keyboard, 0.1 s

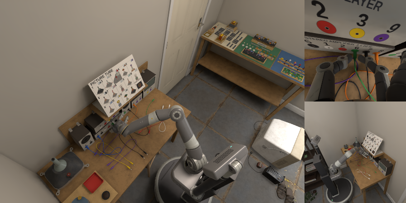R -231 1400 752, -42 73 54, 62 -20 76, 16, tips 0 -21 175, 30 127 155, 0 18 178, -30 126 155. Camera 1460, 6 81 59, 100 -7 0

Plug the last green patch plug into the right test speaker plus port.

> d6 r8 s7 z7 thumb 0 1 1
